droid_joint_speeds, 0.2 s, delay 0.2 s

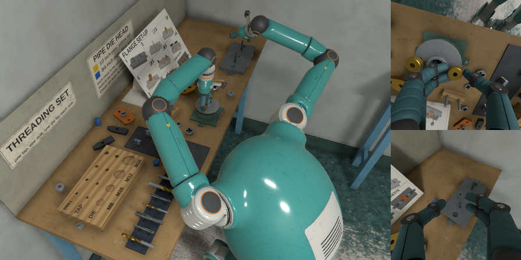R joints 145 116 -90 112 67 -82 148, 537 -535 208, 64 -43 -64, -55 -83 1, 37, tips 0 -27 145, 12 26 146, -12 26 146. L joints 145 18 -79 72 113 -93 26, 429 -164 95, 1 0 -100, -50 86 -1, 27, tips 0 22 145, 12 -22 146, -12 -22 146. Torso joints 331. Base. Camera -173 567 980, 45 -50 -74, -74 -67 0

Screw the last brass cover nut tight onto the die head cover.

[-0.01, 0.01, -0.01, 0.00, 0.00, 0.01, 0.00, 0.71, 0.000, 0.000, 0.000, 0.000, 0.000, 0.000, 0.000, 0.000, 0.000, 0.15, -0.03, -0.24, -0.08, 0.23, 0.12, 1.98, 0.77, 0.000, 0.000, 0.000, 0.000, 0.000, 0.000, 0.000, -0.007, 0.000, 0.004, 0.000, 0.000, 0.00]
